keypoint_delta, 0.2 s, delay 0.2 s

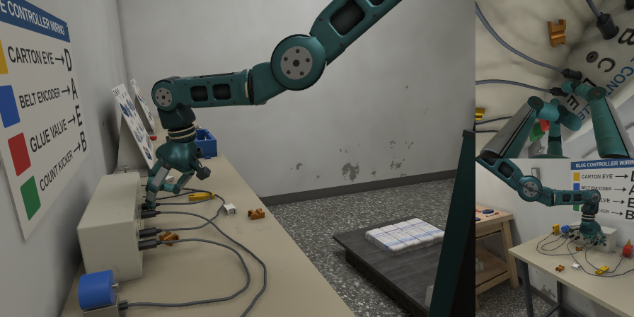R -192 287 621, -49 86 -13, -83 -50 -23, 32, tips 0 30 107, 19 11 152, -19 11 152. Base. Camera 348, -1 30 96, 100 3 0

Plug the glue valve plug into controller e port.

R536457510486494496496494499t500500500i500500500m500500499 B500500500
